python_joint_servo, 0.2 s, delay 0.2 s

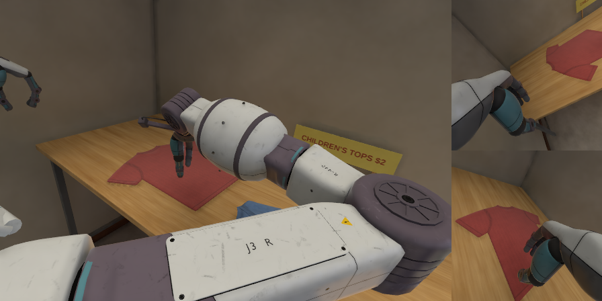R joints 131 49 -86 126 68 -70 53, 664 -55 925, 1 0 -100, 88 48 1, 45, tips 21 25 153, 30 91 155, 6 91 154. L joints -6 78 76 128 89 -88 22, 511 499 1043, -1 0 -100, -100 7 1, 45, tips 21 -25 153, 30 -90 154, 6 -90 154. Torso joints 275. Base. Camera 126 -459 1321, 81 38 -44, 47 -88 9
right.servo_j([2.283, 0.861, -1.505, 2.200, 1.180, -1.217, 0.918])
right.gripper.move(0.045)
right.move_thumb(0.021, 0.025, 0.153)
right.move_index(0.030, 0.091, 0.155)
right.move_middle(0.006, 0.091, 0.154)
left.servo_j([-0.105, 1.357, 1.332, 2.226, 1.546, -1.538, 0.389])
left.gripper.move(0.045)
left.move_thumb(0.021, -0.025, 0.153)
left.move_index(0.030, -0.090, 0.154)
left.move_middle(0.006, -0.090, 0.154)
torso.move(0.275)
base.move(0.000, 0.000, 0.000)

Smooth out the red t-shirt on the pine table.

right.servo_j([2.215, 0.949, -1.514, 2.197, 1.194, -1.105, 0.742])
right.move_thumb(0.022, 0.025, 0.153)
right.move_middle(0.006, 0.090, 0.154)
left.servo_j([-0.113, 1.376, 1.304, 2.234, 1.539, -1.500, 0.406])
left.gripper.move(0.044)
left.move_thumb(0.022, -0.025, 0.153)
left.move_index(0.030, -0.090, 0.155)
